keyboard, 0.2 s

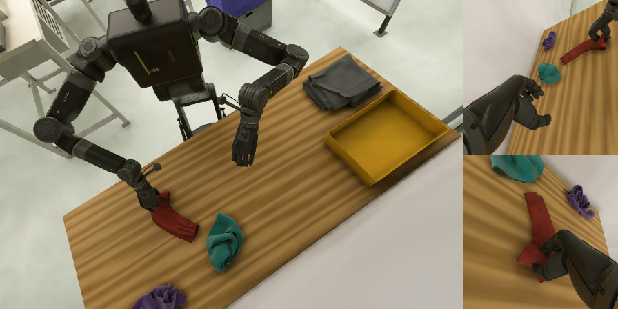R -466 954 222, -5 99 13, 35 14 -93, 5, tips 15 28 125, 22 48 125, 4 48 126, -12 47 122, -28 90 109. L -58 718 323, 0 100 0, 36 0 93, 45, tips 15 -17 125, 21 -77 125, 4 -77 125, -13 -76 121, -27 -79 109. Base. Camera 1786, -12 91 40, 99 14 0

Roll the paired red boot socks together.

R> d1 r3 s3 i6 q2 j3 x5 L> x1
